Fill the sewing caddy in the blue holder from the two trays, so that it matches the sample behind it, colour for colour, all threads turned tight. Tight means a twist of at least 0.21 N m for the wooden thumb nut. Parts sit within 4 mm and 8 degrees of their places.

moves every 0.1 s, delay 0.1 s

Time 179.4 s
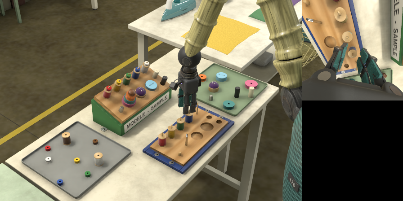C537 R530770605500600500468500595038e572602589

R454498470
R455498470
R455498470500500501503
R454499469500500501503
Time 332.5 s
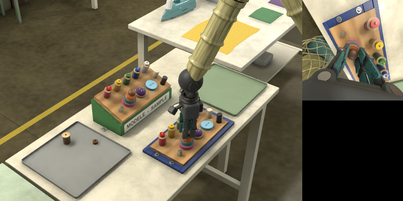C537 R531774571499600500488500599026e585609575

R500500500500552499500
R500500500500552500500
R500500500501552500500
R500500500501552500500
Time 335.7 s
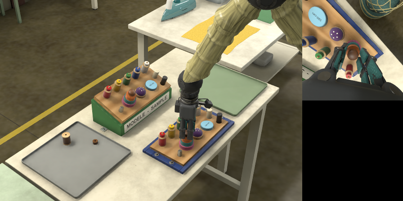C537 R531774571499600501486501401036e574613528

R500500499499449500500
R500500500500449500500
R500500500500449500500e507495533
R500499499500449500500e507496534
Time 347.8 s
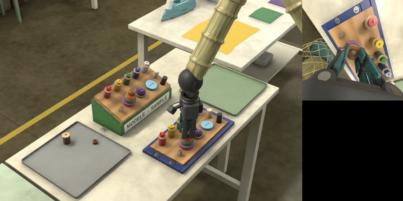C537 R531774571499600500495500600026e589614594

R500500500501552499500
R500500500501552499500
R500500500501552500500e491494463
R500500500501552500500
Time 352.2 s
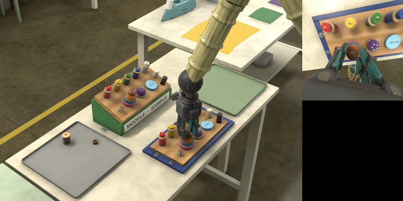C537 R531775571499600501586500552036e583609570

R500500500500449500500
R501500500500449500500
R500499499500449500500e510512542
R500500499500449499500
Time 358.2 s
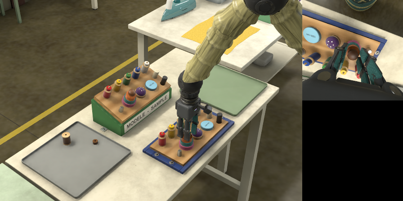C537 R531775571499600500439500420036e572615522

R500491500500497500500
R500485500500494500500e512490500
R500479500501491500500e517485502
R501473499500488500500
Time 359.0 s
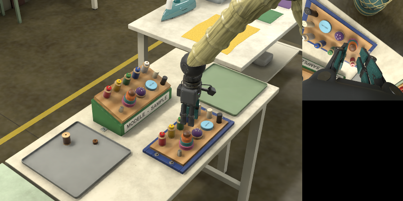C537 R533755570499600501465500406036e586604520

R520465495500489500500
R519473495500491500540
R518481496500494499500
R514488497500496499540e519491500
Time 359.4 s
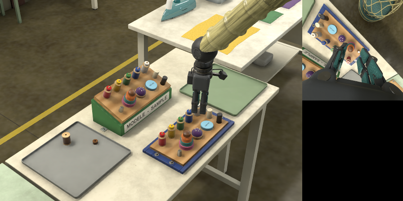C537 R541740568499600501481501402048e603596516

R511493497499497499521e514493503
R507496499e508496500
R503498500500499500500e503499499
Re500499500
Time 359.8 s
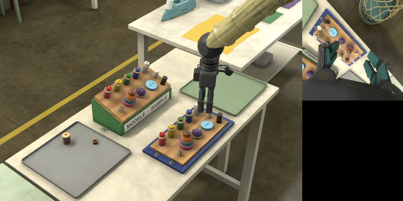C537 R545737568499600500484500401080e610593516

hold
hold
hold
R500500499
hold
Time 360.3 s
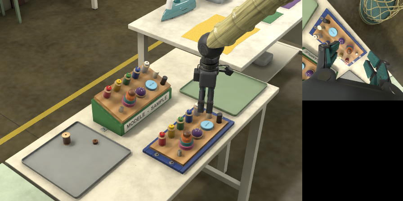C537 R545737568499600501485500401080e610592516

hold
hold
hold
hold
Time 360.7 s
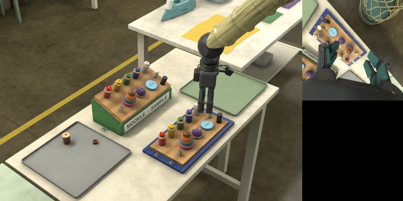C537 R545738568499600501485500401080e610592515

hold
hold
hold
hold
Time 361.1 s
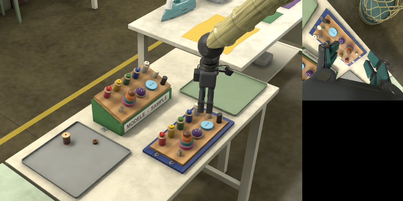C537 R545738568499600501485500401080e610592515

done
